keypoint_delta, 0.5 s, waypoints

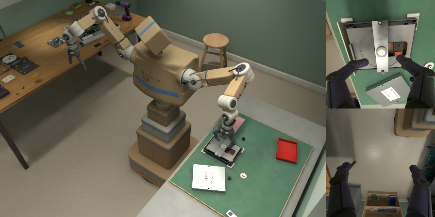R -586 1119 1541, 0 100 0, 81 0 -59, 126, tips 0 -74 146, 0 74 147. L 321 1297 1020, 0 100 0, 79 0 -62, 58, tips 0 43 144, 0 -32 133. Base. Camera 1386, -1 70 71, 100 2 0

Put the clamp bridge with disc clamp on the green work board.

R500500499499500500499500500 L502544502491499510512499491t500493490i500502498 B500500500
